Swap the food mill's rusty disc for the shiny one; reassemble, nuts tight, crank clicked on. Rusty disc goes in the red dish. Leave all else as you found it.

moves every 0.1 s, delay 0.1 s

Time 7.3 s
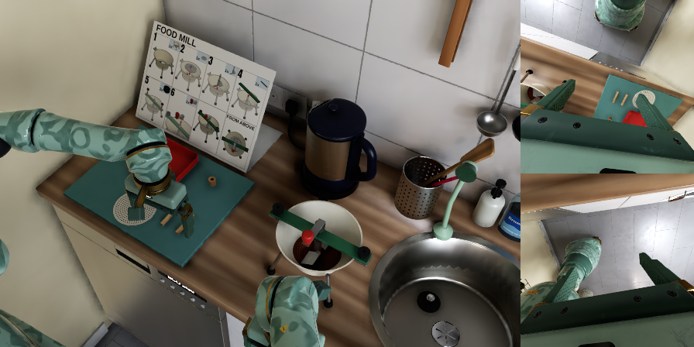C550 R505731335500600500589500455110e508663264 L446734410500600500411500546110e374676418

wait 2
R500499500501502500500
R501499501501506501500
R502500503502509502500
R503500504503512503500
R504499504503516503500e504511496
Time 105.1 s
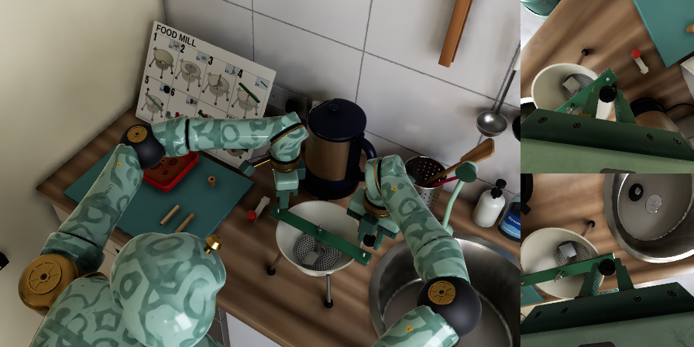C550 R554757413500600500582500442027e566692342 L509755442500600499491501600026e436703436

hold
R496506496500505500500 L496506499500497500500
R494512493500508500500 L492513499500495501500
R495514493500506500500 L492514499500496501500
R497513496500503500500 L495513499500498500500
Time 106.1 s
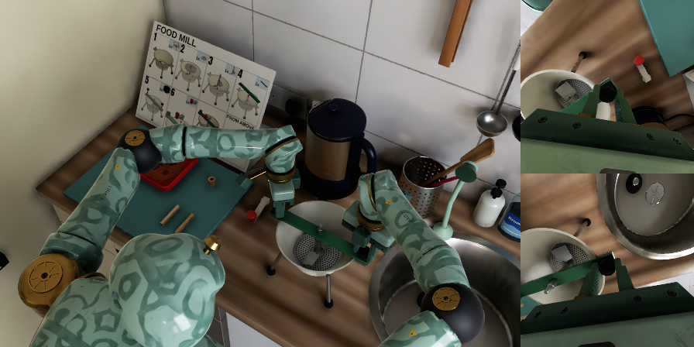C550 R552764411500600500576500435027e568696341 L506763441499600500485500599026e434708438

R501502500500525500500 L500501500500525500500
R501502500500550500500 L500501500500550500500
R501502500500558500500 L500501500500558500500
R501502500499560501500 L500501500500560500500
R501502500499560501500 L500501500500560500500
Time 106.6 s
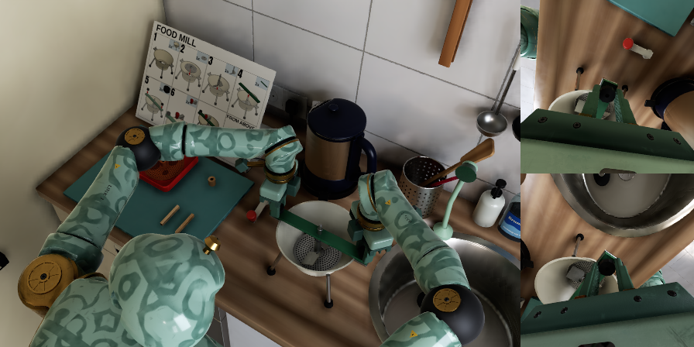C550 R552764411500600500518500402027e568696341 L506763441500600500551500586026e434706438

R501502499499560500500 L500501500500560501500
R501502499499560500500 L500501500500559501500
R501502499499560500500 L500501500500560500500
R501502499499560500500 L500501500500560500500
R501502498499561501500 L500501500500560501500
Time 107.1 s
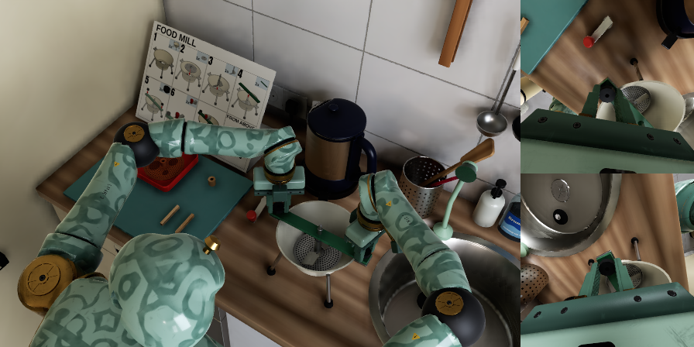C550 R552764411500600501419500441027e569698341 L506763441500600501600500491026e434702437

R501502498499561501500 L500501500500560501500
R501502498499561501500 L500501500500560501500
R501502498499560501500 L500501500500560501500
R500502498499561501500 L500501500500561500500
R500502498499560501500 L500501500500559500500
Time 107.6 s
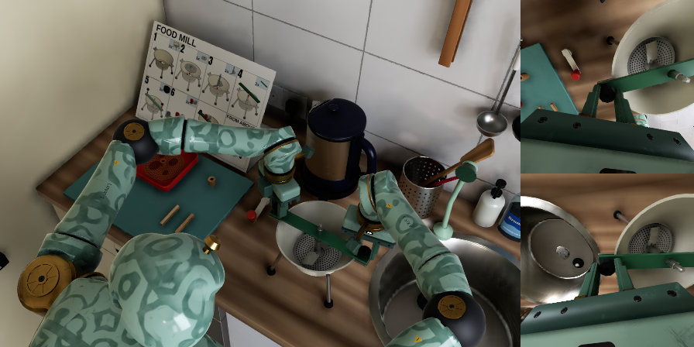C550 R552765411501600501412500547027e570701341 L506764441501600501535500407026e434700436

R500502498499561501500 L500501500500560501500
R500502498499560501500 L500501500500560501500
R500502498499560501500 L500501500500559500500
R500502498500561501500 L500501500499560500500
R500502498500561501500 L500501500499560500500
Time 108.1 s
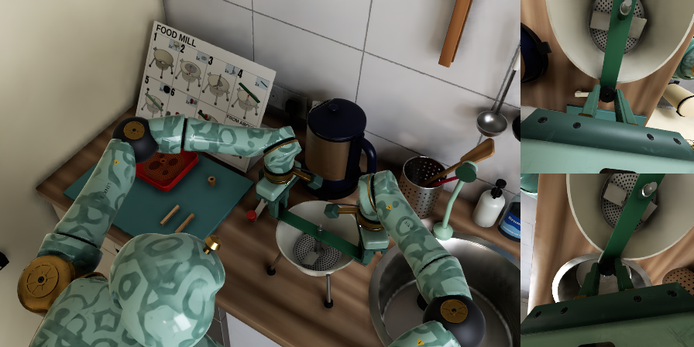C550 R552765411501600501504499600027e571703341 L506764441501600500432501427026e434698436

R500502498499560501500 L500501500500560500500
R500502499499561501500 L500501500500560500500
R500502499499561501500 L500501500500560501500
R500502499499556501500 L500501500500556501500
R500502499499536501500 L500501500500535500500
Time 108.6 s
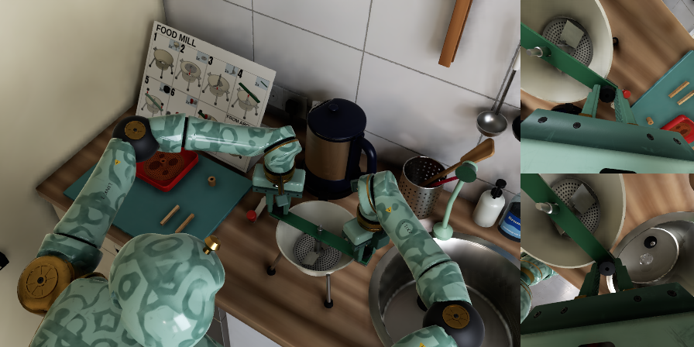C550 R552765411501600501591499540027e571707341 L506764441500600499405500530026e435696435

R500502499499513501510 L500501500500512500511
hold
hold
hold
R499499499501496500500 L499499499500496500500
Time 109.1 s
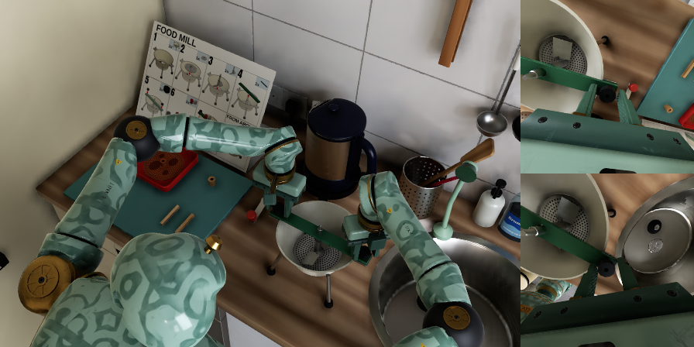C550 R552765411500600500598500521037e572709341 L506764441500600499413500548037e435696435

R499499499501475500500 L500499499500475500500
R500499500500453500500 L500499500500453500500
R500499500500442500500 L500499500501442500500
R499499500500440500500 L499500500501440500500
R500499500501440500500 L499500499500440500500
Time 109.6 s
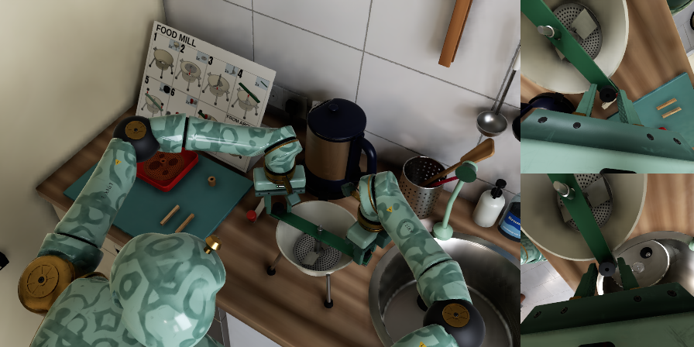C550 R552765411500600500562500579037e571707341 L506764441500600500402500481037e435697435

R500499499501440500500 L499499499500440500500
R500499499501440500500 L500499500501440500500
R499499500501441499500 L500499500501440500500
R499499500501440499500 L500499500501440500500
R500499500500441500500 L499499500500441499500
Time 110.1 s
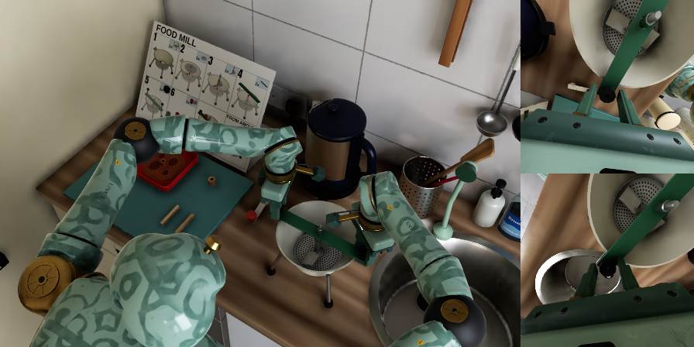C550 R552765411500600500457500590037e571703341 L506764441500600500474500403037e434698436

R500499500500440500500 L500499499500440499500
R499499499500440500500 L500500500500440500500
R500499499501441500500 L500500499501441500500
R500499500501441500500 L500499499501441500500
R500499499501441500500 L499499500500441500500
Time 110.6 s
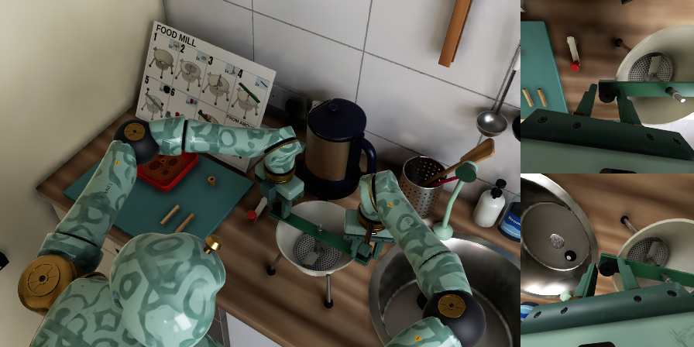C550 R552765411500600500400500500037e570700341 L506764441500600501575500434037e434700436

R500499499501440500500 L499500500500440500500
R500499500501440500500 L500500499500440500500
R500499500500440499500 L500499499500440500500
R500499499500441499500 L499499500500441500500
R499499500500440500500 L499499499500440500500
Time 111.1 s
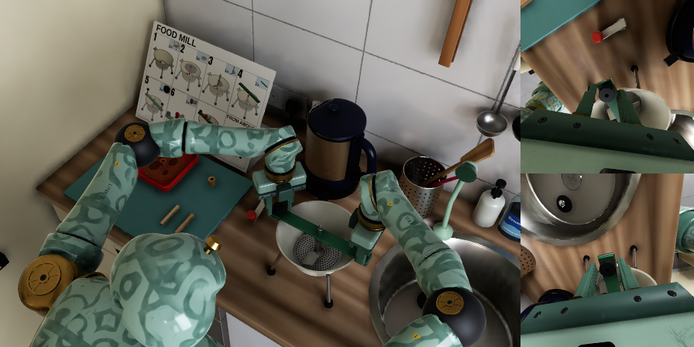C550 R552765411500600500456500410037e569698341 L506763441500600500592500540037e434703437

R499499500501441500500 L500500499501441500500
R500499500501441500500 L500499499501441500500
R500499499500441500500 L500499499500441500500
R499499499500444499463 L499499500500444500463
R499499500500465499500 L499500500500465500500
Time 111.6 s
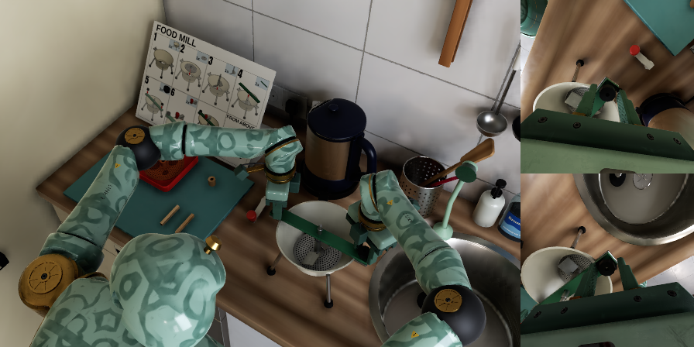C550 R552764411500600500561500421037e569696341 L506763441500600500505500600037e434706438

R500500500500488500500
L500500500500498500500
R500500499500504500500 L500500500500504500500
R500500499500525500500 L500500500500525500500
R500500499500548500500 L499500500500548500500
